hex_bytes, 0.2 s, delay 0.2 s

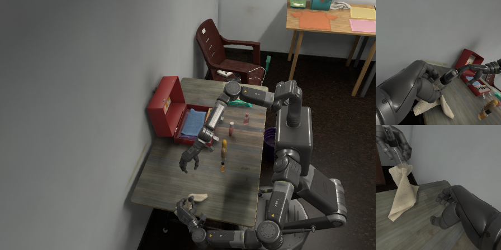R -38 1391 1041, 0 98 -22, -91 -9 -41, 42, tips 15 18 124, 21 76 125, 4 76 125, -13 76 122, -27 78 110. L -48 1363 819, 21 35 91, 95 15 -27, 27, tips 7 -26 123, 19 -66 125, 4 -70 126, -13 -69 122, -27 -64 109. Base. Camera 2257, -3 71 71, 100 4 0

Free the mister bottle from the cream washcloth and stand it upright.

8008008008008008008E88008008008008008008008008008008008008008008008287B577391784D80BDF9800800800800800800800800800800800800800800800800800800
